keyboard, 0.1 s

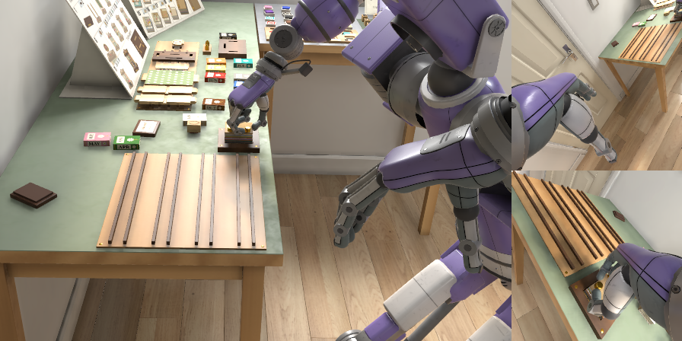R 10 643 1312, 0 100 0, -84 0 -54, 10, tips 16 29 106, 18 65 108, 7 44 68, -10 41 60. L 164 353 496, 0 100 1, 90 0 -44, 96, tips 15 12 123, 21 -106 124, 4 -106 125, -13 -107 122. Base. Camera 676, 2 49 87, 100 -4 0

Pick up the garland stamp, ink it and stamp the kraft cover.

R> r4 w1 z3 thumb 0 -4 0 index 0 4 -1 ring 0 -1 2
